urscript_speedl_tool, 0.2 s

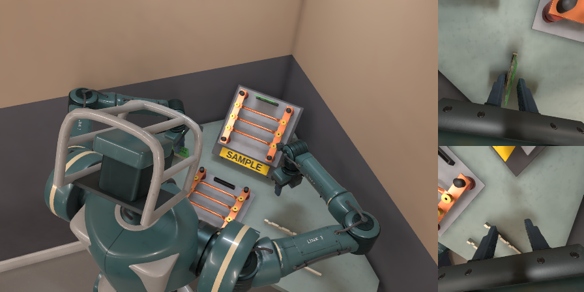R 245 1056 660, 0 100 1, 85 0 53, 50. L -135 1111 880, 0 100 1, -47 1 -88, 24. Base. Camera 1178, 1 78 62, 100 -2 0

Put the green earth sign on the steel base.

speedl(in_tool([0.000, 0.000, 0.000, 0.00, 0.00, 0.00]), a=5) # right
rq_move(139) # right
speedl(in_tool([0.001, 0.000, -0.003, 0.00, 0.00, 0.00]), a=5) # left
rq_move(255) # left
set_base([0.000, 0.000, 0.00])
